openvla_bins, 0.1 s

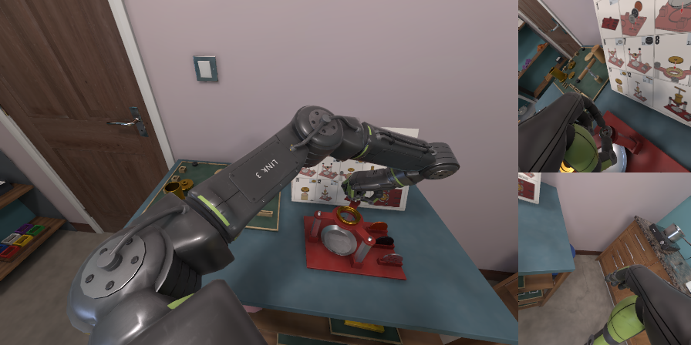R 496 291 150, 0 79 62, 77 -39 50, 96, tips 15 -12 123, 21 106 124, 4 106 125, -13 107 122, -28 104 102. L 295 84 600, -1 78 62, 84 35 -42, 8, tips 18 -31 106, 18 -63 108, 6 -45 64, -10 -43 57, -22 -41 52. Base. Head 51 38. Camera 574, 0 -79 -62

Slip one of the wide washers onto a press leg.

128 128 128 128 128 128 255 128 128 128 128 128 128 128 128 128 128 128 128 128 128 128 128 129 129 128 128 128 0 128 128 128 128 128 128 128 128 128 128 128 128 128 128 128 128 128 128 128 128
